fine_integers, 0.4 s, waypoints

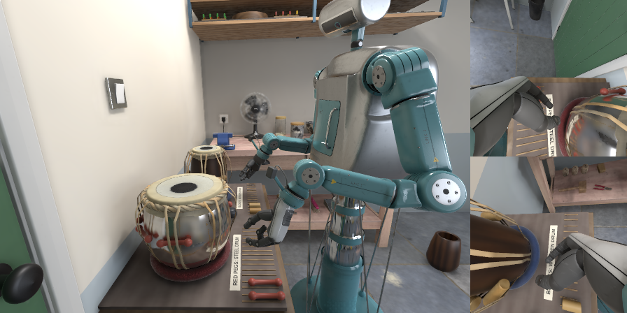R 432 -193 128, 73 42 -54, -12 -70 -71, 18, tips 15 24 124, 15 71 126, 6 43 74. L 425 324 163, 74 -44 -51, 8 -69 72, 10, tips 15 -29 125, 15 -65 125, 6 -44 74. Base. Camera 449 854 526, 1 -96 -27, -100 -1 -3
43247,-19342,12763,-22289,5375,-9116,1839,1505,2363,12444,1505,7085,12559,616,4319,7386,42527,32429,16340,22034,4995,9392,1028,1536,-2896,12454,1520,-6471,12502,619,-4377,7429,0,0,0

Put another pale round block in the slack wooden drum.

38769,-12684,9980,-26759,2767,-6877,1862,1495,2375,12444,1473,7077,12554,611,4323,7402,39112,33647,12525,26640,2498,7622,1032,1554,-2935,12452,1500,-6517,12504,583,-4317,7352,0,-2,0
